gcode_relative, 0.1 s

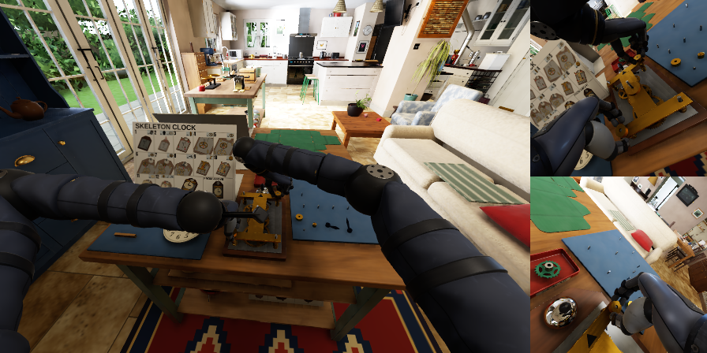R 610 -10 84, 1 0 -100, 30 -95 0, 16, tips 13 31 124, 24 62 125, 6 62 124, -10 43 56, -22 42 50. L 439 117 85, 0 0 -100, -100 -3 0, 28, tips 15 -25 124, 24 -68 126, 7 -68 126, -10 -40 66, -22 -39 59. Base. Camera 136 6 509, 80 5 -60, 6 -100 0

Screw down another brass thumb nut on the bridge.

T1 G91 G1 X0.0 Y0.0 Z0.0 A0.0 B0.0 C0.0 S1.1
T2 G91 G1 X0.3 Y0.5 Z-0.3 A0.0 B-0.2 C0.3 S28.1
